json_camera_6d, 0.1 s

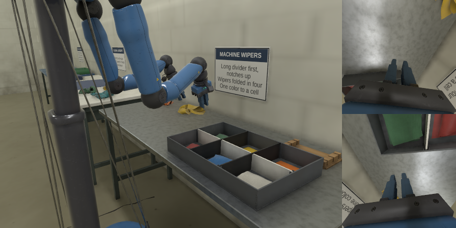R 170 -52 1279, 19 78 59, -79 48 -37, 17. L 62 -97 1447, 41 88 24, 80 -47 38, 17. Base. Camera 512, -5 -96 -29
{"right": {"position": [0.170, -0.052, 1.279], "rotation": [0.576, 0.398, -0.714, -0.795, 0.478, -0.375], "gripper": 0.017}, "left": {"position": [0.062, -0.097, 1.447], "rotation": [-0.446, -0.041, 0.894, 0.797, -0.472, 0.376], "gripper": 0.017}, "base": [0.000, 0.000, 0.000]}

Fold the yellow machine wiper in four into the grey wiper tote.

{"right": {"position": [0.170, -0.052, 1.279], "rotation": [0.576, 0.398, -0.714, -0.795, 0.478, -0.375], "gripper": 0.017}, "left": {"position": [0.062, -0.097, 1.447], "rotation": [-0.446, -0.041, 0.894, 0.797, -0.472, 0.376], "gripper": 0.017}, "base": [0.011, 0.051, -0.001]}
